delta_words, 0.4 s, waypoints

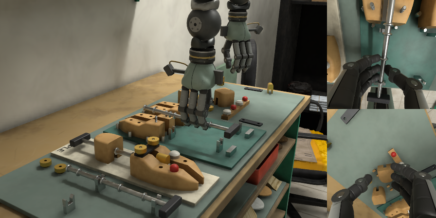R 236 283 1203, -1 100 0, 42 0 -91, 38, tips 0 -29 145, 23 28 147, 0 27 147, -23 28 147. L 88 334 838, -1 100 0, 53 0 85, 4, tips 0 13 145, 23 -11 147, 0 -8 146, -23 -9 147. Base. Camera 1320, 0 34 94, 100 -1 0

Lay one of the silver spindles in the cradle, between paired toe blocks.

R near 1 tipaway 0 open 1t500499500i500500500m500500500r500500500 L down 8 tipright 1 close 4t500482491i500511495m500509496r500510496 B500500500
